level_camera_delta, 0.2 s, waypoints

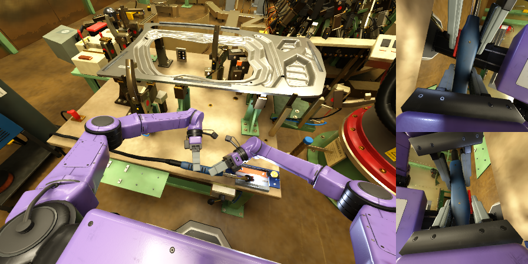R 56 595 246, -88 21 -41, -1 88 48, 45. L -6 585 258, 5 46 -89, 3 -89 -45, 35. Base. Head 14 53. Camera 706, 0 80 60, 100 0 0

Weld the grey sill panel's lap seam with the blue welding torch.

R496499500500500500490 L496498500499500501490
